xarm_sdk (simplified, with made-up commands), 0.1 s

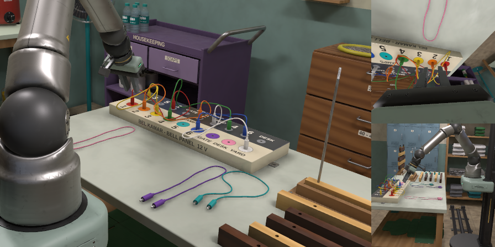R 600 385 135, 46 15 -87, -32 95 -1, 24. Camera -323 -643 573, 70 60 -37, 67 -74 6
arm.set_servo_cartesian([600.3, 385.0, 135.0, -179.6, 29.3, -161.1])
arm.set_gripper_position(189)

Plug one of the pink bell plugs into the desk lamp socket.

arm.set_servo_cartesian([566.3, 380.5, 150.9, -179.9, 19.6, -163.7])
